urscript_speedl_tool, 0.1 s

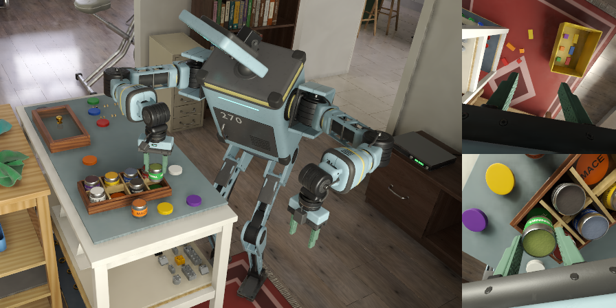R -170 962 1395, 1 100 -2, -100 1 10, 49. L 300 955 1089, 0 100 1, 68 1 -74, 62. Base. Camera 1072, 5 53 84, 100 -9 0

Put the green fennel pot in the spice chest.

speedl(in_tool([0.000, 0.002, 0.106, 0.00, 0.00, 0.00]), a=5) # right
rq_move(151) # right
speedl(in_tool([0.000, 0.000, 0.000, 0.00, 0.00, 0.00]), a=5) # left
rq_move(111) # left
set_base([0.000, 0.000, 0.00])
